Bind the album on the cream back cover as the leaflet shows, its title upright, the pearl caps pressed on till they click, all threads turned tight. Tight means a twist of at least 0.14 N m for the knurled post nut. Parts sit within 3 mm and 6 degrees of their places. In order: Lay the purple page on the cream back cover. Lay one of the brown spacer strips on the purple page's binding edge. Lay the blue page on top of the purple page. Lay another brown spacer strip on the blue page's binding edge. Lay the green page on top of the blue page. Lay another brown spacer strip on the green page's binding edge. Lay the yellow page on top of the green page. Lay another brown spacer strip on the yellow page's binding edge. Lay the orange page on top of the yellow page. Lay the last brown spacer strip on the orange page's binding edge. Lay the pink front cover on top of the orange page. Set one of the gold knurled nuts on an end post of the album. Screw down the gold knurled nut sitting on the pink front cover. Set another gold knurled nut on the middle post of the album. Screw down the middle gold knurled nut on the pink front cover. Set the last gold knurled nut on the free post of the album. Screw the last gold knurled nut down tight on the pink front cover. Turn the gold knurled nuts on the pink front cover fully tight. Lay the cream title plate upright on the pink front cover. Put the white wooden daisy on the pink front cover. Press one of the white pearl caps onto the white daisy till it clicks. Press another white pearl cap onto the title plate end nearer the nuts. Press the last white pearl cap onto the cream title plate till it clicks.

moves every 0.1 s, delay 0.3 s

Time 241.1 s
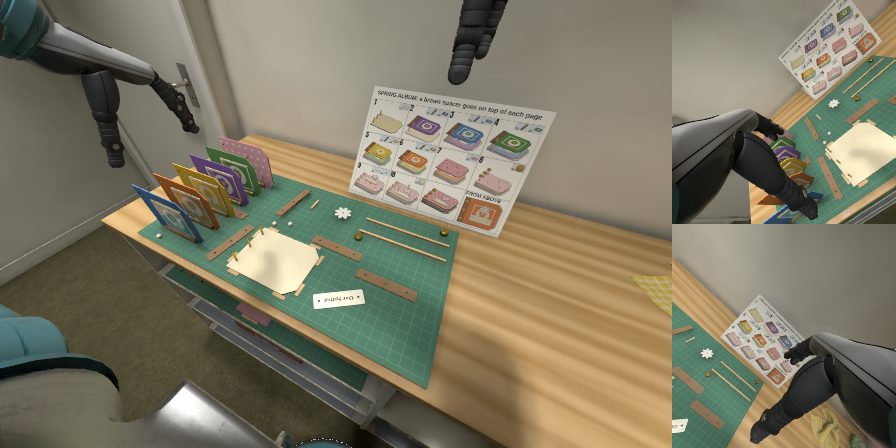C545 R535513315500600500544500590096t515488623i521606624m504606625e577487248 L439541332500600500456500410096t515512623i521394624m504394625e380540283 E526545

hold
R500497499e501501503 L500497500
R499491499e501502507 L500491499e501494501
R499483498e500499509 L499484498e501488502
R499477498e497495508 L499477499501500500500e500481501
R499472499501500500500e494492507 L500472499e501475501
R500476500e494491505 L500475499e500476500
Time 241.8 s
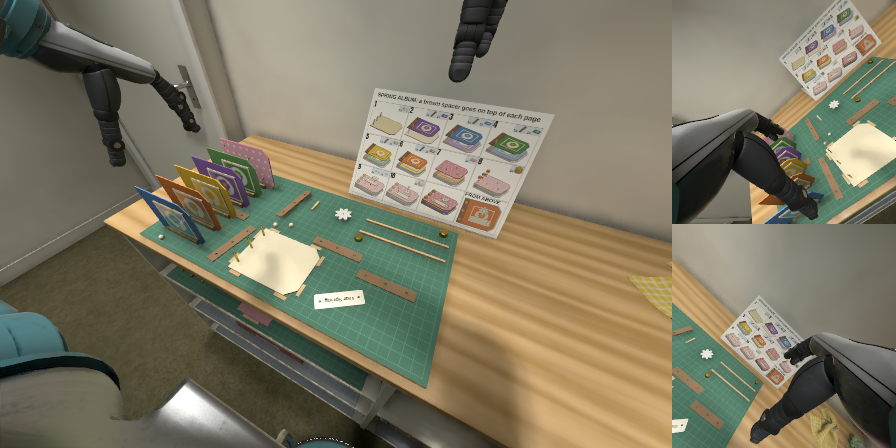C545 R535512316500600500544500590096t515488623i521606624m504606625e578490250 L439541332500600500456500410096t515512623i521394624m504394625e381541285 E526545

R501480501e495490503 L500479500e499478498
R500483501e495489502 L500483501e499481498
R500484500e496489502 L500484501e499481498
R500484500e496489502 L500483500e499481497
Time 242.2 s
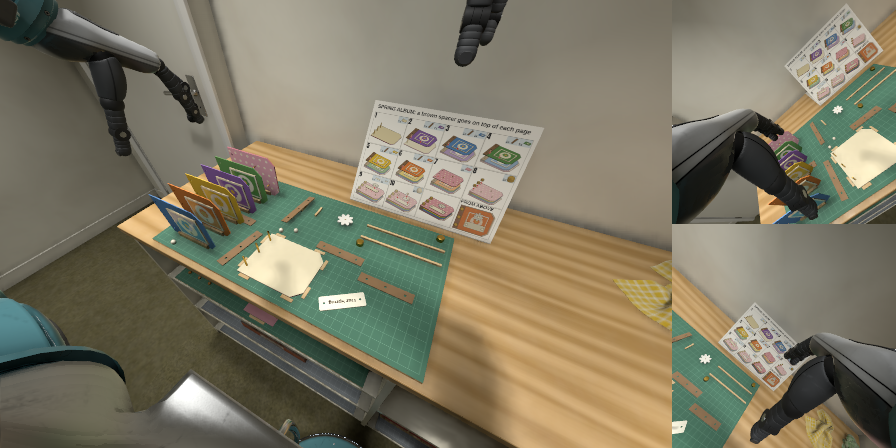C545 R536510318500600501544500590096t515488623i521606624m504606625e578495256 L441539335500600501456501410096t515512623i521394624m504394625e383540288 E526545

R500483500e495489502 L500483500e499480497
R500483501e495490503 L500483501e499480497
R501482501e494491504 L501482501e499478497
R501485501499500500500e494494505 L501484501500500500500e499480497
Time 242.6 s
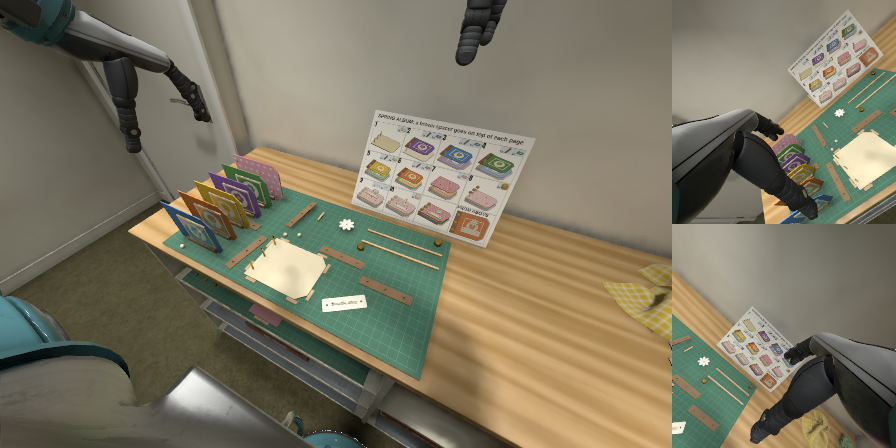C545 R538511322500600500544500590096t515488623i521606624m504606625e577499260 L442539338500600501456501410096t515512623i521394624m504394625e384540290 E526545

R501491502e496499506 L501491501499500500500e499486497
R500498502e498503506 L500497501e499495499
Re500503503
hold
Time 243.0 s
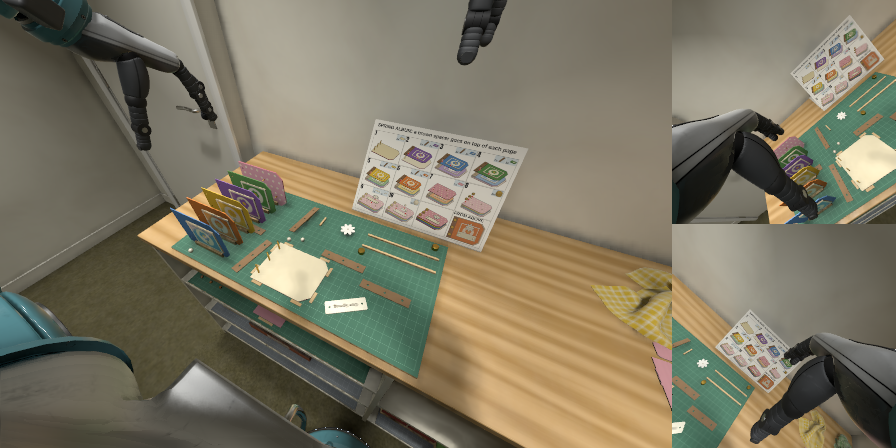C545 R539512324500600500544501590096t515488623i521606624m504606625e576503264 L444540341500600500456500410096t515512623i521394624m504394625e384539292 E526545

hold
hold
B500502500
B500507501
B500516503
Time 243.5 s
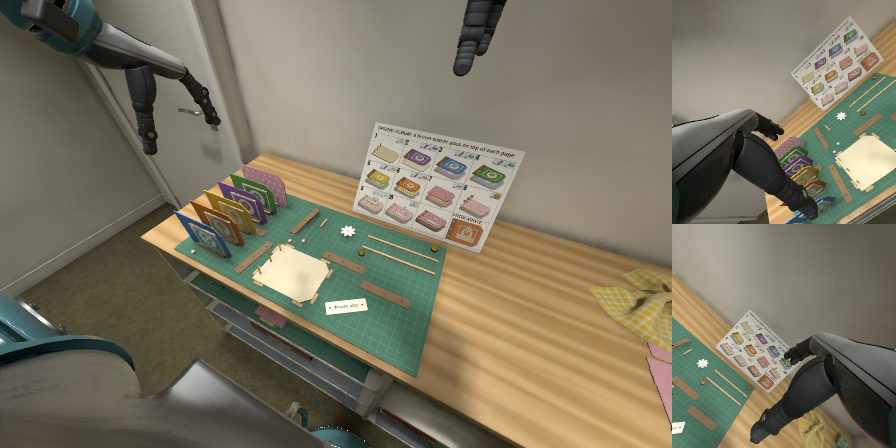C545 R540514325500600500544501590096t515488623i521606624m504606625e576506266 L444542342500600500456500410096t515512623i521394624m504394625e384540292 E526545

B500526505
B499535506
R498500501 B499542507
B499549508
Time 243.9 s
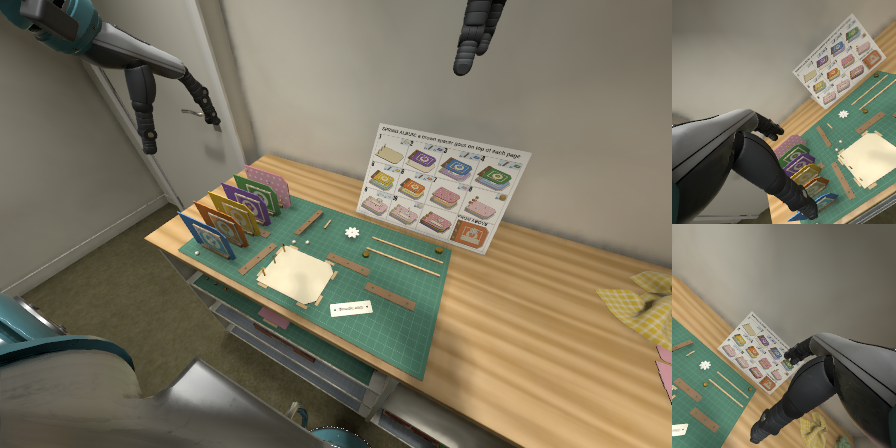C545 R540514325499600500544501590096t515488623i521606624m504606625e577506265 L444542342500600500456500410096t515512623i521394624m504394625e385539292 E526545

B499555509
B499560510
B499563511
B499566511
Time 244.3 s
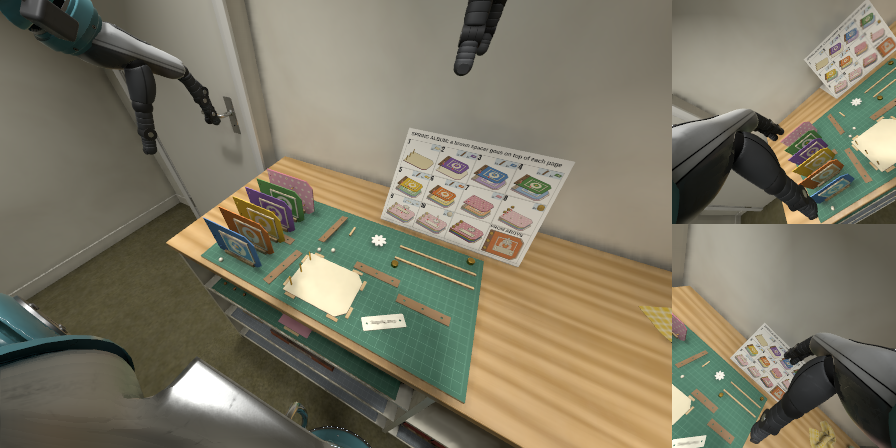C545 R540514325500600500544500590096t515488623i521606624m504606625e579506264 L444542342500600500456500410096t515512623i521394624m504394625e387539291 E526545

B499567511
B499567511
L500500500 B499566511
B499564511
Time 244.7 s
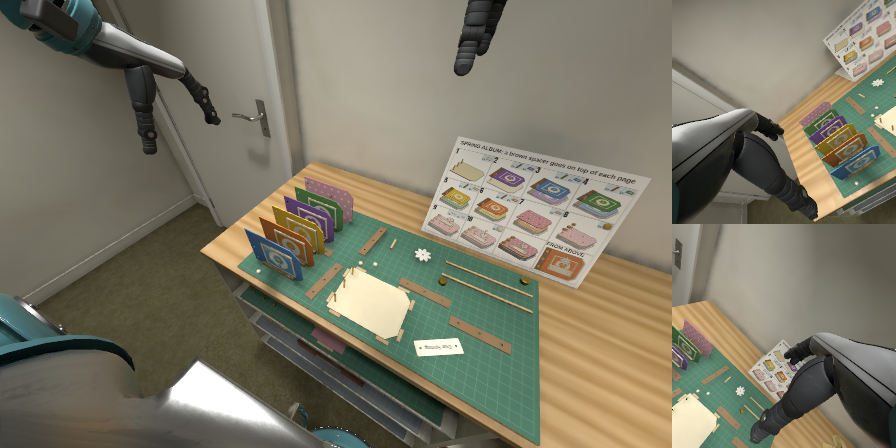C545 R540514325500600500544501590096t515488623i521606624m504606625e580506264 L444542342500600500456500410096t515512623i521394624m504394625e388539291 E526545

B499561511
B499556510
B499550508
B500543507
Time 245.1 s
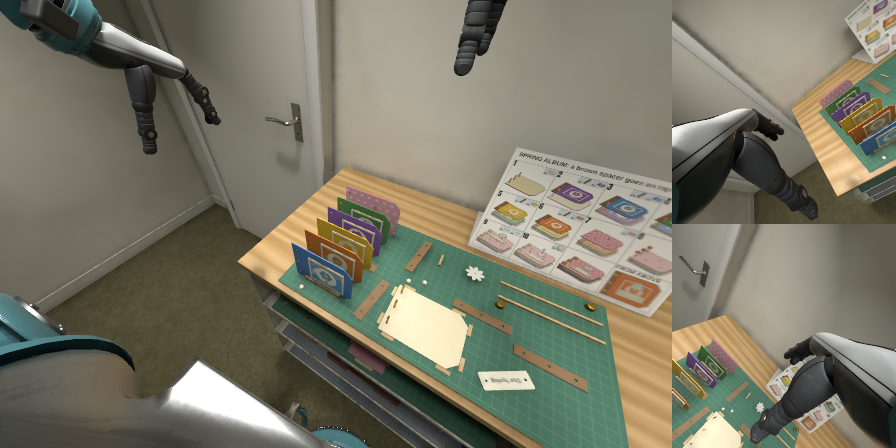C545 R540514325500600499544501590096t515488623i521606624m504606625e580506264 L444542342500600500456500410096t515512623i521394624m504394625e388539291 E526545

B500535506
B500527505
B500519503
B500510502
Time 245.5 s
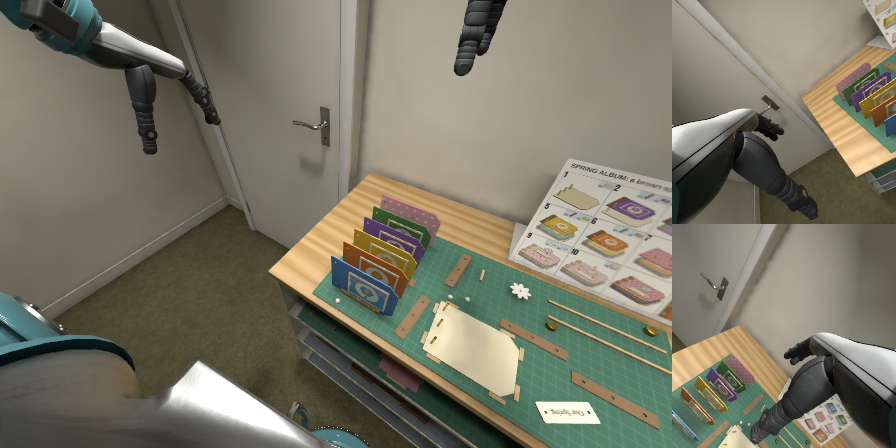C545 R540514325500600499544500590096t515488623i521606624m504606625e579506265 L444542342500600500456500410096t515512623i521394624m504394625e387539291 E526545

hold
hold
hold
hold
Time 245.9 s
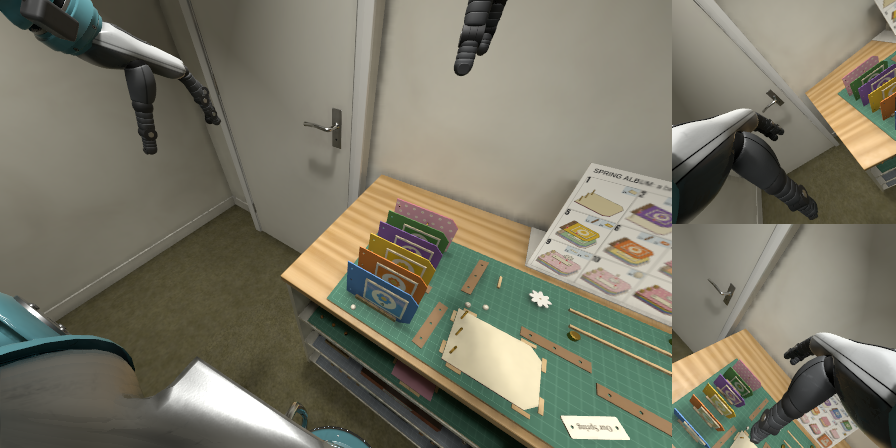C545 R540514325500600499544500590096t515488623i521606624m504606625e577506265 L444542342500600500456500410096t515512623i521394624m504394625e385539292 E526545

hold
E493500
E472501
E440502
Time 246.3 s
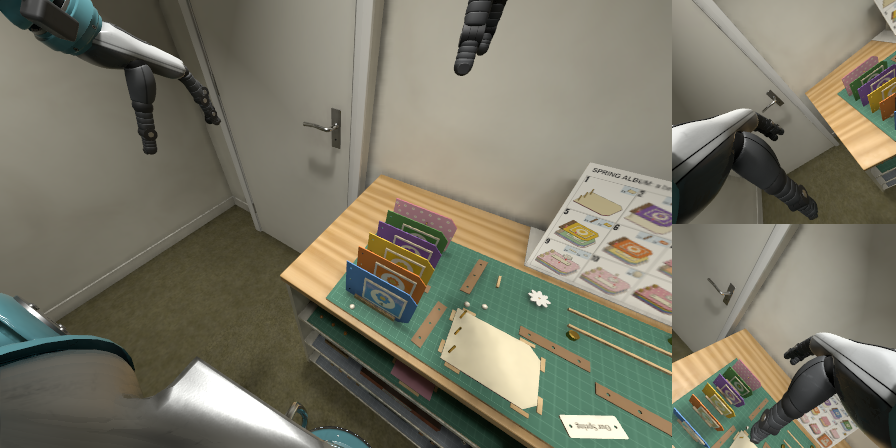C545 R540514325500600500544500590096t515488623i521606624m504606625e576506266 L444542342500600500456500410096t515512623i521394624m504394625e385539292 E526545

E407503
E380504
E363505
E358505
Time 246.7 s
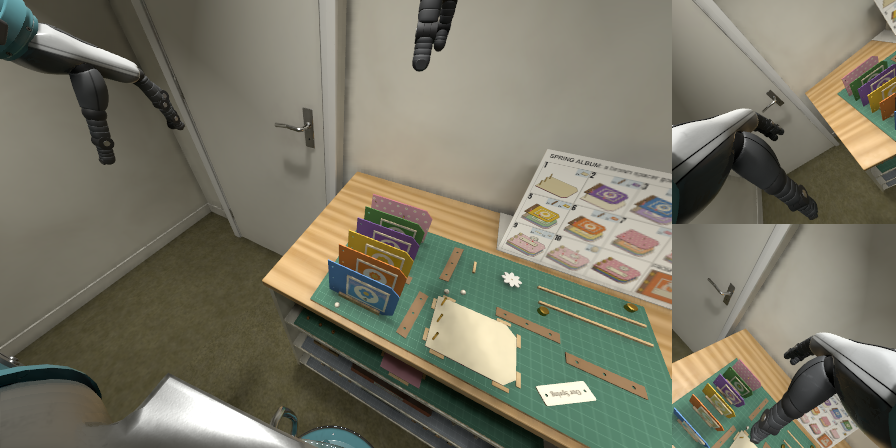C546 R524514330500600500530500596096t515488623i521606624m504606625e570506276 L427542331500600500470500404096t515512623i521394624m504394625e376539273 E517545

E367504
E388504
E419503
hold
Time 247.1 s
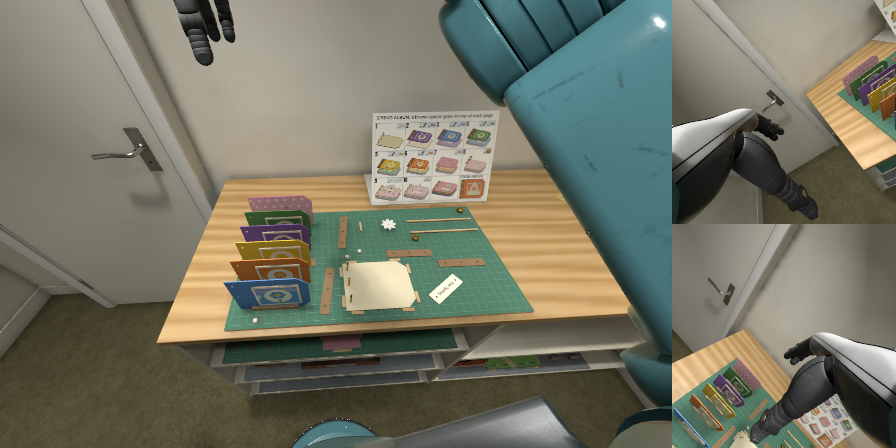C547 R464513324500600500471500596096t515488623i521606624m504606625e532506305 L383542271500600500529500404096t515512623i521394624m504394625e373539194 E483546

hold
hold
hold
hold
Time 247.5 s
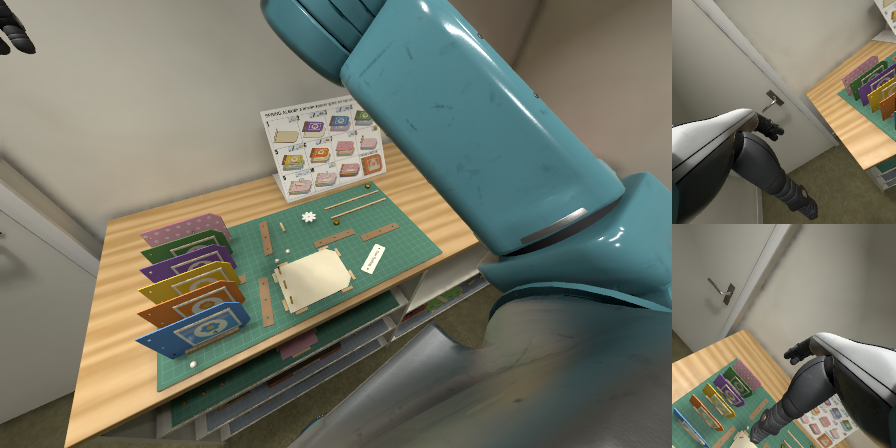C547 R435513305500600500441500581096t515488623i521606624m504606625e504505310 L375541228500600500559500419096t515512623i521394624m504394625e392539152 E464547

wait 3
R499502502499500501500
R497505505498499502500
R495510509496498503500
R493514513493497505500
